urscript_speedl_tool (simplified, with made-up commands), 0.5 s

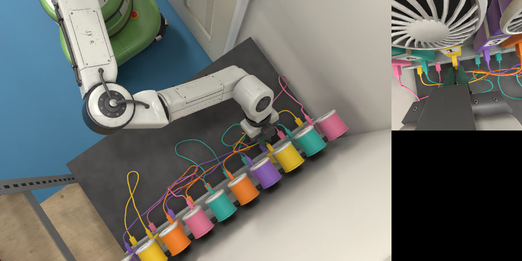R 206 997 72, 28 87 -40, -82 0 -58, 10. Base. Camera 1124, 0 100 10, 100 0 0

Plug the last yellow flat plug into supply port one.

speedl(in_tool([-0.003, -0.002, -0.002, 0.00, 0.00, 0.00]), a=5)
rq_move(228)
set_base([0.000, 0.000, 0.000])
